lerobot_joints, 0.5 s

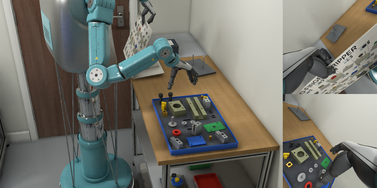R joints -22 29 46 124 53 -83 -15, 287 -482 1093, 0 0 -100, 100 0 0, 96, tips 15 -12 123, 21 106 124, 4 106 125. L joints 63 45 -67 99 64 -84 34, 450 224 1108, -39 10 -92, -88 24 40, 0, tips 15 -38 124, 25 -49 125, 7 -50 125. Torso joints 514. Base. Camera -458 -1665 1888, 36 77 -52, 90 -43 -1
{"right_j1.pos": -22.3, "right_j2.pos": 28.9, "right_j3.pos": 45.8, "right_j4.pos": 123.5, "right_j5.pos": 52.8, "right_j6.pos": -82.8, "right_j7.pos": -15.0, "right_grip.pos": 100, "right_thumb_x.pos": 15.0, "right_thumb_y.pos": -12.0, "right_thumb_z.pos": 123.1, "right_index_x.pos": 21.2, "right_index_y.pos": 105.6, "right_index_z.pos": 124.3, "right_middle_x.pos": 4.0, "right_middle_y.pos": 106.3, "right_middle_z.pos": 125.3, "left_j1.pos": 62.7, "left_j2.pos": 45.5, "left_j3.pos": -67.1, "left_j4.pos": 99.4, "left_j5.pos": 63.7, "left_j6.pos": -83.7, "left_j7.pos": 34.4, "left_grip.pos": 0, "left_thumb_x.pos": 15.5, "left_thumb_y.pos": -38.2, "left_thumb_z.pos": 123.5, "left_index_x.pos": 24.5, "left_index_y.pos": -49.4, "left_index_z.pos": 125.5, "left_middle_x.pos": 6.7, "left_middle_y.pos": -50.1, "left_middle_z.pos": 124.6, "t1.pos": 514.4, "forward.pos": 0.0, "left.pos": 0.0, "turn_left.pos": 0.0}

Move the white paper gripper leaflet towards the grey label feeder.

{"right_j1.pos": -22.4, "right_j2.pos": 28.8, "right_j3.pos": 45.9, "right_j4.pos": 123.5, "right_j5.pos": 52.8, "right_j6.pos": -82.8, "right_j7.pos": -15.0, "right_grip.pos": 100, "right_thumb_x.pos": 15.0, "right_thumb_y.pos": -12.0, "right_thumb_z.pos": 123.1, "right_index_x.pos": 21.2, "right_index_y.pos": 105.6, "right_index_z.pos": 124.3, "right_middle_x.pos": 4.0, "right_middle_y.pos": 106.3, "right_middle_z.pos": 125.3, "left_j1.pos": 65.4, "left_j2.pos": 36.4, "left_j3.pos": -68.7, "left_j4.pos": 83.1, "left_j5.pos": 65.8, "left_j6.pos": -86.5, "left_j7.pos": 27.4, "left_grip.pos": 0, "left_thumb_x.pos": 20.1, "left_thumb_y.pos": -73.3, "left_thumb_z.pos": 104.6, "left_index_x.pos": 17.6, "left_index_y.pos": -31.1, "left_index_z.pos": 116.3, "left_middle_x.pos": 4.2, "left_middle_y.pos": -34.3, "left_middle_z.pos": 115.2, "t1.pos": 514.5, "forward.pos": 0.0, "left.pos": 0.0, "turn_left.pos": 0.0}
